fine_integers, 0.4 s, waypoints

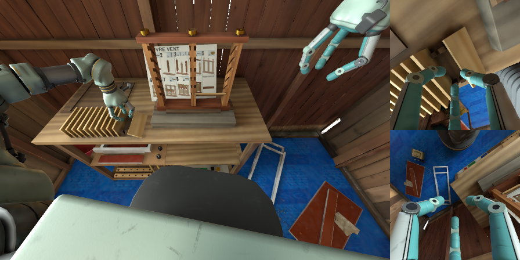R 486 -258 385, 0 -1 -100, 82 58 -1, 49, tips 0 -33 147, 28 16 147, -28 16 147. L 491 430 88, 0 0 -100, 18 -98 0, 35, tips 0 21 147, 26 -15 147, -22 -13 147. Base. Camera 99 13 561, 60 10 -80, 16 -99 0
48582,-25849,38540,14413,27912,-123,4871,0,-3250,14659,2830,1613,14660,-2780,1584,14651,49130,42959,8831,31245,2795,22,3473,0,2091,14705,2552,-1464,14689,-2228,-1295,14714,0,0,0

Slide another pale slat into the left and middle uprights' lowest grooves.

48565,-25851,38547,14415,27917,-99,4858,0,-3309,14674,2855,1542,14652,-2829,1532,14651,48432,47436,11130,31300,3083,14,2678,0,2054,14691,1925,-1056,14658,-1781,-1040,14668,-17,3,1
